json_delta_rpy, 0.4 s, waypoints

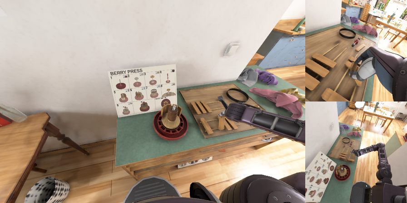R 385 -472 905, 39 2 -92, 7 -100 0, 13, tips 12 21 104, 12 57 105, 6 36 59, -9 35 52, -18 33 48. Base. Camera 128 -18 1380, 67 -13 -73, -19 -98 0

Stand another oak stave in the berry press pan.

{"arm": {"position": {"x": -23.8, "y": -0.4, "z": 57.6}, "rotation": {"roll": 0.0, "pitch": 0.1, "yaw": 16.0}, "grip": 0.11, "thumb": {"thumb_x": 0.1, "thumb_y": 2.6, "thumb_z": -0.5}, "index": {"index_x": 0.3, "index_y": -3.2, "index_z": -0.3}, "middle": {"middle_x": -0.1, "middle_y": 0.0, "middle_z": -0.1}, "ring": {"ring_x": 0.0, "ring_y": 0.1, "ring_z": -0.2}, "little": {"little_x": 0.2, "little_y": 0.0, "little_z": 0.0}}, "base": {"forward": 0.0, "left": 0.2, "turn_left": 0.0}}
